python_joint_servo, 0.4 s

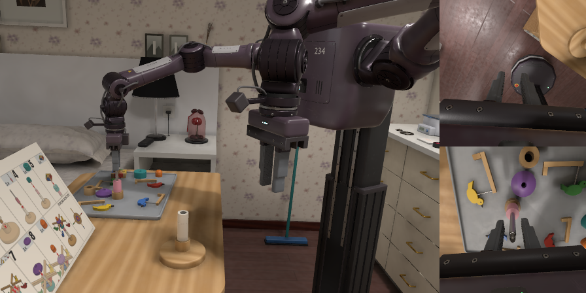R joints 89 46 -116 52 -68 16 119, 569 -454 130, 0 0 -100, -34 -94 0, 28. L joints 134 52 -133 110 -75 22 142, 457 280 308, 0 0 -100, 0 -100 0, 26. Torso joints 801. Base. Camera 824 745 520, -47 -85 -25, -88 48 4
right.servo_j([1.559, 0.800, -2.026, 0.904, -1.189, 0.272, 2.074])
right.gripper.move(0.028)
left.servo_j([2.335, 0.900, -2.321, 1.922, -1.307, 0.379, 2.470])
left.gripper.move(0.026)
torso.move(0.801)
base.move(0.000, 0.000, 0.000)

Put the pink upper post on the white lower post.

right.servo_j([1.506, 0.779, -2.020, 0.867, -1.147, 0.273, 2.072])
left.servo_j([2.335, 0.900, -2.321, 1.923, -1.307, 0.379, 2.470])
